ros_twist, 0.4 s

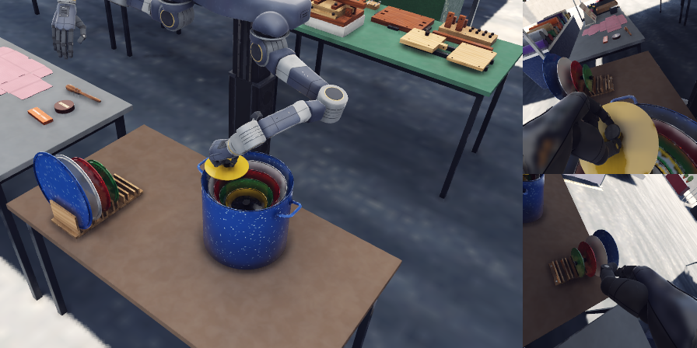R 401 -402 521, -11 -8 -99, 81 56 -14, 19, tips 51 87 76, 21 120 117, 4 123 122, -13 124 115, -30 109 99. L 384 278 325, -30 -7 -95, -23 97 0, 10, tips 15 -31 124, 16 -65 125, 7 -45 62, -10 -43 56, -22 -42 51. Base. Camera 1377 1083 1345, -64 -43 -64, -59 81 5

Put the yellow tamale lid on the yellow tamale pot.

right_twist: {linear: {x: 0.000, y: 0.001, z: 0.000}, angular: {x: 0.00, y: 0.00, z: 0.00}}
right_gripper: {position: 0.019}
right_thumb: {thumb_x: 0.000, thumb_y: 0.000, thumb_z: 0.000}
right_index: {index_x: 0.000, index_y: 0.000, index_z: 0.000}
right_middle: {middle_x: 0.000, middle_y: 0.000, middle_z: 0.000}
right_ring: {ring_x: 0.000, ring_y: 0.000, ring_z: 0.000}
right_little: {little_x: 0.000, little_y: 0.000, little_z: 0.000}
left_twist: {linear: {x: -0.035, y: 0.152, z: -0.158}, angular: {x: -0.05, y: 0.09, z: 0.05}}
left_gripper: {position: 0.000}
left_thumb: {thumb_x: 0.000, thumb_y: 0.000, thumb_z: 0.000}
left_index: {index_x: 0.000, index_y: 0.000, index_z: 0.000}
left_middle: {middle_x: 0.000, middle_y: 0.000, middle_z: 0.000}
left_ring: {ring_x: 0.000, ring_y: 0.000, ring_z: 0.000}
left_little: {little_x: 0.000, little_y: 0.000, little_z: 0.000}
cmd_vel: {linear: {x: 0.000, y: 0.000}, angular: {z: 0.000}}
